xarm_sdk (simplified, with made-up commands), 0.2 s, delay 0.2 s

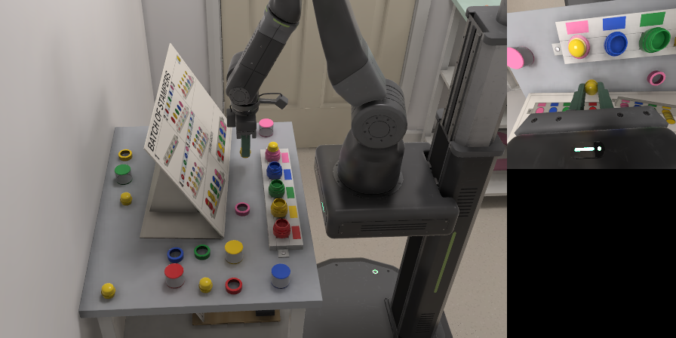R 349 -116 67, 0 0 -100, -1 100 0, 23. Base. Camera 385 1047 1013, -4 -75 -66, -100 5 0
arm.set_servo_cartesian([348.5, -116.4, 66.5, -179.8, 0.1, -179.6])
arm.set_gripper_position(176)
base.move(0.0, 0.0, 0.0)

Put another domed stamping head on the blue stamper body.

arm.set_servo_cartesian([286.5, -73.3, 93.2, -179.9, -0.1, -179.6])
arm.set_gripper_position(134)
base.move(-0.1, 0.2, 0.0)
